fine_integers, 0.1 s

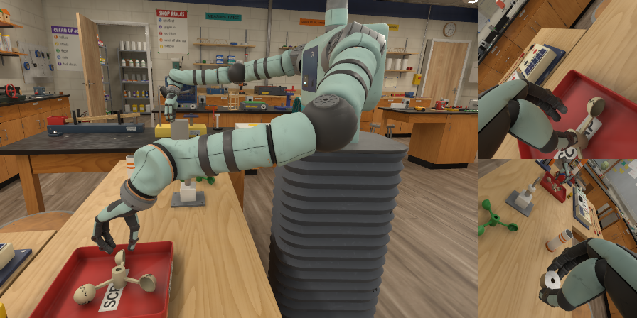R 607 -310 219, 0 0 -100, 21 98 0, 20, tips 13 22 104, 20 55 105, 5 54 105. L 538 454 81, -1 -2 -100, -100 -1 1, 26, tips 13 -18 105, 21 -57 106, 5 -56 106. Base. Camera 313 925 402, -1 -96 -28, -100 0 2
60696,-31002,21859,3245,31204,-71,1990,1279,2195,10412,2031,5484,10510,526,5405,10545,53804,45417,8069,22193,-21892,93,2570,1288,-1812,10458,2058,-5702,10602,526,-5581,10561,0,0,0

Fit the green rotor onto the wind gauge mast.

60716,-31014,21844,3229,31212,-59,462,1293,2885,10246,1924,5092,10400,519,5023,10420,53162,40541,9594,21897,-22174,82,5470,1288,-212,10458,1958,-7402,10502,526,-7381,10561,-8,5,-1
